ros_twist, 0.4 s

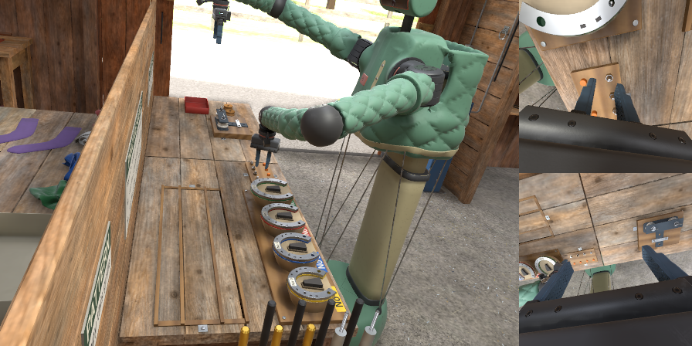R 756 -272 1369, 0 0 -100, 0 -100 0, 110. L 558 43 941, -1 0 -100, 90 -43 -1, 30. Base. Camera 977 1530 1664, -24 -86 -44, -97 19 15

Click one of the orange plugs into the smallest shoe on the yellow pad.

right_twist: {linear: {x: -0.001, y: 0.000, z: 0.001}, angular: {x: 0.00, y: 0.00, z: 0.00}}
right_gripper: {position: 0.110}
left_twist: {linear: {x: -0.091, y: -0.254, z: -0.054}, angular: {x: 0.00, y: 0.00, z: -0.95}}
left_gripper: {position: 0.030}
cmd_vel: {linear: {x: 0.000, y: 0.000}, angular: {z: 0.000}}
